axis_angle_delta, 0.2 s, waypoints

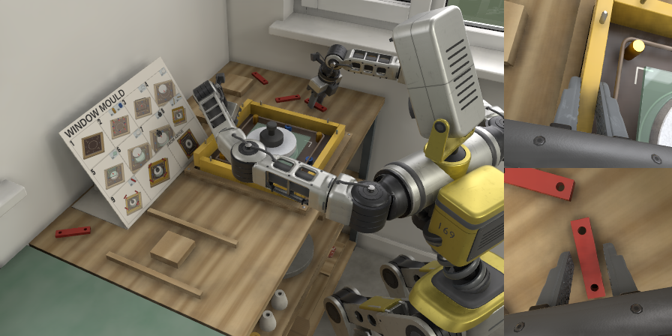R 651 -116 797, 33 6 -94, 17 -99 0, 34. L 664 210 840, 31 -52 -80, -86 -51 0, 18. Base. Camera -515 863 1773, 65 -40 -64, -54 -84 -2

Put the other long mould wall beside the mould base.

right position: 0.0 0.0 0.0
left position: 0.2 -0.1 -0.4; rotation: -0.86 -0.51 0.00 1.1; gripper: 0.0
base: 0.0 0.0 0.0
